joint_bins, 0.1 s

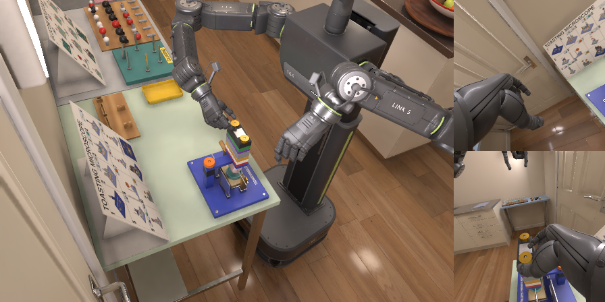R joints 89 43 -92 106 135 -46 4, 412 6 251, -63 43 -65, 57 82 0, 23, tips 12 16 104, 12 66 105, 5 36 62, -8 34 55, -18 33 50. L joints 144 66 -111 112 95 -81 43, 472 280 419, 0 0 -100, -100 4 0, 33, tips 13 -8 105, 12 -70 105, 5 -37 62, -9 -34 56, -18 -32 50. Torso joints 737. Base. Camera 926 606 1046, -41 -50 -76, -81 58 6

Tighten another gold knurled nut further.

133 132 121 136 121 140 140 70 128 128 128 128 128 128 128 128 128 128 128 128 128 128 128 128 128 128 128 128 128 128 103 128 128 128 128 128 128 128 128 128 128 128 128 128 128 128 128 128 128 128
